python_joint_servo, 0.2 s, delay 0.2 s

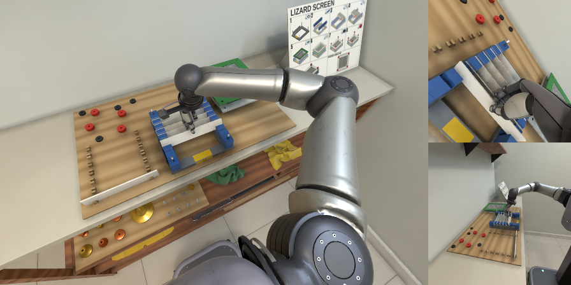R joints 102 53 81 109 -97 -81 56, 473 -133 954, -37 -3 -93, 93 0 -37, 0, tips 13 34 105, 20 46 105, 5 46 105, -8 36 46. Torso joints 753. Base. Head -27 56. Camera 115 -34 1415, 51 -25 -83, -45 -89 0
arm.servo_j([1.778, 0.917, 1.411, 1.897, -1.686, -1.409, 0.974])
arm.gripper.move(0.000)
arm.move_thumb(0.013, 0.034, 0.105)
arm.move_index(0.020, 0.046, 0.105)
arm.move_middle(0.005, 0.046, 0.105)
arm.move_ring(-0.008, 0.036, 0.046)
torso.move(0.753)
base.move(0.000, 0.000, 0.000)
head.move(-0.464, 0.970)

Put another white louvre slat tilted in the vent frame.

arm.servo_j([1.775, 1.025, 1.368, 2.128, -1.964, -1.305, 1.156])
arm.move_thumb(0.015, 0.049, 0.099)
arm.move_index(0.019, 0.039, 0.102)
arm.move_middle(0.004, 0.039, 0.102)
arm.move_ring(-0.008, 0.035, 0.047)
